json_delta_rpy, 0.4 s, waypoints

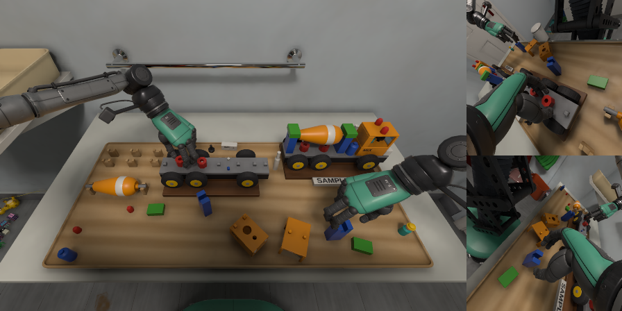R 321 -256 847, -1 -1 -100, -8 100 -1, 54, tips 15 12 124, 24 81 125, 6 81 126, -10 40 66, -21 39 59. L 501 148 841, -1 2 -100, 54 84 1, 32, tips 15 -23 125, 24 -70 126, 6 -70 125, -10 -40 66, -21 -39 60. Base. Head 0 43. Camera 136 0 1291, 64 0 -77, 0 -100 0

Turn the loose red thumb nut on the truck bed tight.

{"right": {"position": {"x": -0.1, "y": -0.1, "z": -0.1}, "thumb": {"thumb_x": 0.1, "thumb_y": -0.3, "thumb_z": 0.0}, "index": {"index_x": 0.0, "index_y": -0.1, "index_z": 0.0}, "middle": {"middle_x": 0.0, "middle_y": 0.1, "middle_z": 0.0}, "ring": {"ring_x": 0.0, "ring_y": -0.1, "ring_z": -0.4}, "little": {"little_x": 0.3, "little_y": 0.0, "little_z": 0.1}}, "left": {"position": {"x": 0.0, "y": -0.3, "z": 0.8}, "rotation": {"roll": -0.3, "pitch": -1.1, "yaw": 51.2}, "grip": 0.33, "thumb": {"thumb_x": 0.1, "thumb_y": -0.1, "thumb_z": 0.0}, "middle": {"middle_x": 0.0, "middle_y": 0.7, "middle_z": 0.0}, "ring": {"ring_x": 0.0, "ring_y": -0.2, "ring_z": 0.0}, "little": {"little_x": 0.2, "little_y": 0.0, "little_z": 0.0}}, "base": {"forward": 0.0, "left": 0.1, "turn_left": 0.0}, "head": {"pan": 0.1, "tilt": 0.0}}
